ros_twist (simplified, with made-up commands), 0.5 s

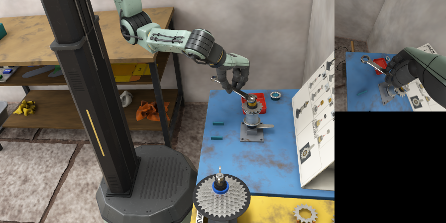R 480 -198 978, 5 1 -100, 73 68 4, 12, tips 19 41 148, 30 72 150, 8 72 149, -14 51 67. Base. Camera 491 -1179 1679, -20 76 -62, 98 14 -14

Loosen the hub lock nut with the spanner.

twist: {linear: {x: -0.020, y: -0.026, z: 0.000}, angular: {x: -0.01, y: 0.00, z: 0.36}}
gripper: {position: 0.000}
thumb: {thumb_x: 0.000, thumb_y: 0.000, thumb_z: 0.000}
index: {index_x: 0.000, index_y: 0.000, index_z: 0.000}
middle: {middle_x: 0.000, middle_y: 0.000, middle_z: 0.000}
ring: {ring_x: 0.000, ring_y: 0.000, ring_z: 0.000}
cmd_vel: {linear: {x: 0.000, y: 0.000}, angular: {z: 0.000}}
